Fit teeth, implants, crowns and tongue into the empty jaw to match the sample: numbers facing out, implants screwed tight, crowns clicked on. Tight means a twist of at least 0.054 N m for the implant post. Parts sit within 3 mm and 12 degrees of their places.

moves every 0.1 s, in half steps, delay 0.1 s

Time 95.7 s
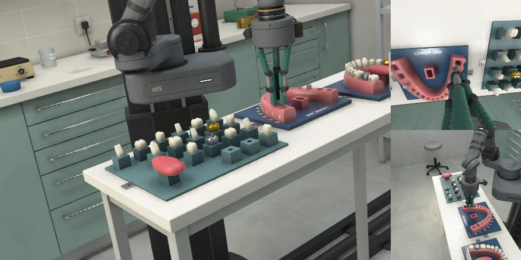C518 R543587554499600500469500405011e496478559

R498500498498606500500
R498500498498608500500
R498500498498608500500
R498500498498608500500
R498500498498608500500
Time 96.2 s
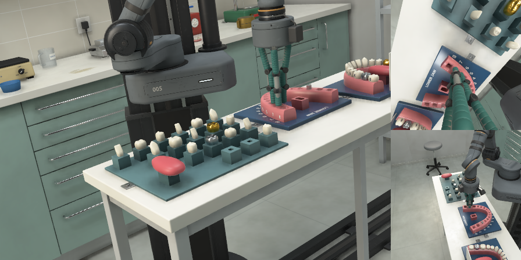C518 R543587554499600500401500485011e495479559

R498500498498608500500
R498500498498608500500
R498500498498608500500
R498500498498608500500e490514507
R498500498498606500500
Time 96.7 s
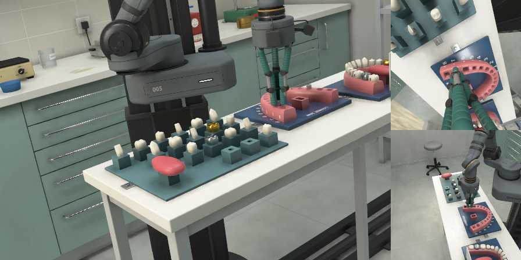C518 R543587554500600501435500576011e494481560

R498500498498606500500
R498502498498600502500
R498500498498564502500
R498500498498524500500
R498500498500504500500
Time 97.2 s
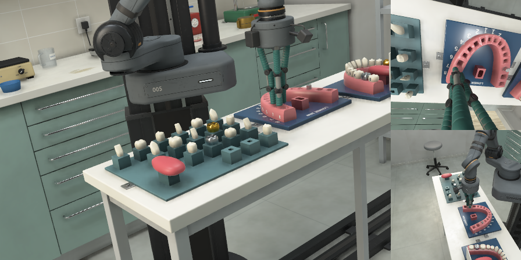C518 R543587554500600500506500600011e493483561

hold
hold
R498500498500500500508
hold
hold
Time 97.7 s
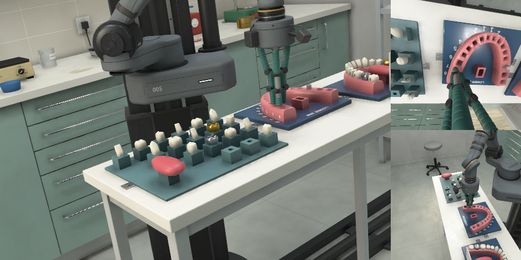C518 R543587554500600501508499600013e493483560

hold
R502500502500492500500
R502500502500454500500
R500500500500414500500
R500502500500398500500
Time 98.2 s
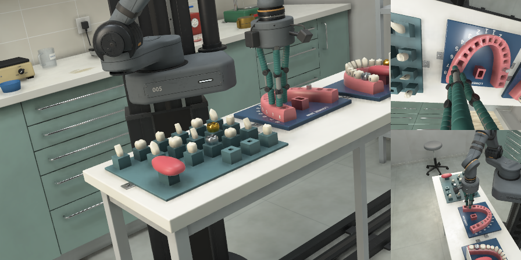C518 R543587554500600500493500600020e493482560

R500500500500396500500
R500500500502394500500
R500500500502392500500
R500500500500392500500
R500500500500394500500
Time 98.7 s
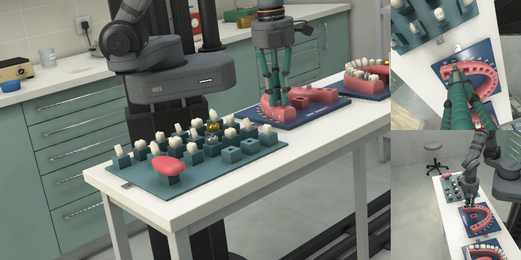C518 R543587554500600500413500549019e494480559

R500500500502394502500
R500500500502396502500
R500500500502394500500
R498500500502394500500
R500500500500394500500
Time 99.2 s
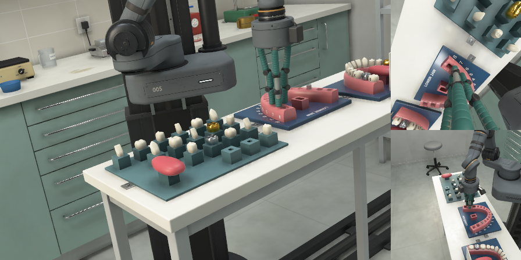C518 R543587554500600500417500444019e496478559

R502500500500394500500
R500500500502394500500
R498500500502394500500
R500500500500394500500
R500500500500392502500e500502502
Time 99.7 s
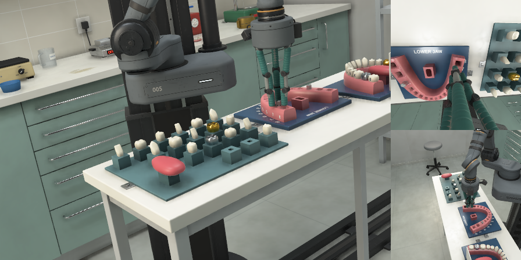C518 R543587554500600500492500400019e497477558

R502500500500394502500
R500500500502396500500
R500500500502394500500
R500500500502392500500
R500500500502394500500
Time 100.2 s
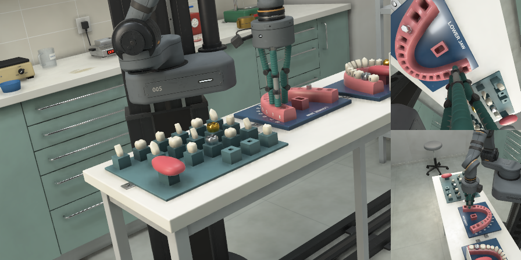C518 R543587554500600500581500441019e497477558

R500500500500396500500
R500500500500396500500
R500500500500402500500
R500500500500438500500
R500500500500478500500
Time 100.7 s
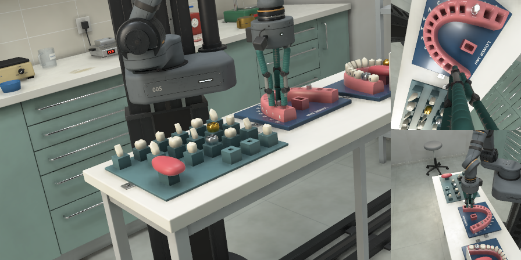C518 R543587554500600500594500535019e498476558

hold
R500500500500502500490
hold
hold
hold
